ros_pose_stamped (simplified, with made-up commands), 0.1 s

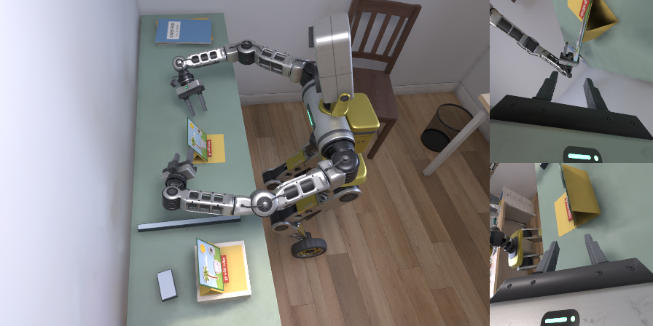R 518 -219 75, -30 75 -59, 86 -5 -50, 50. L 580 65 158, -18 -96 -22, 86 -5 -51, 50. Base. Camera 506 768 1142, -12 -54 -83, -99 13 6
right_pose: {position: {x: 0.5178, y: -0.2193, z: 0.0750}, orientation: {x: -0.715, y: -0.533, z: -0.116, w: 0.438}}
right_gripper: {position: 0.0496}
left_pose: {position: {x: 0.5801, y: 0.0653, z: 0.1583}, orientation: {x: 0.445, y: 0.642, z: -0.571, w: 0.252}}
left_gripper: {position: 0.0502}
base: {forward: 0.0000, left: 0.0000, turn_left: 0.000}

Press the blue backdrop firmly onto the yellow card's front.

finished: true
